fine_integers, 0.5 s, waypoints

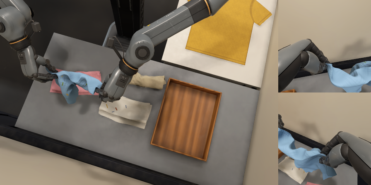R 607 -24 427, -6 47 -88, 99 14 0, 0, tips 16 36 124, 24 53 125, 6 51 126, -13 48 121. L 618 170 451, 22 -56 -80, -98 -14 -17, 0, tips 12 -44 122, 23 -47 124, 6 -52 126, -13 -48 121. Base. Camera 721 349 1165, -19 -6 -98, -30 95 0
60689,-2407,42681,-18000,-20665,-4538,0,1624,3586,12446,2396,5258,12515,560,5075,12586,-1264,4792,12117,61775,17022,45104,20218,-18503,8184,0,1213,-4416,12184,2344,-4671,12366,560,-5185,12639,-1263,-4777,12116,0,0,0

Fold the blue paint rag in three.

60348,-2127,39984,-18068,-19278,-5754,0,2039,6605,11176,2295,3656,11829,560,4016,12051,-1313,4833,12114,63582,15503,47641,22798,-20588,5645,0,2052,-6681,11151,2275,-3283,11739,560,-4107,12077,-1300,-4790,12097,23,0,-1
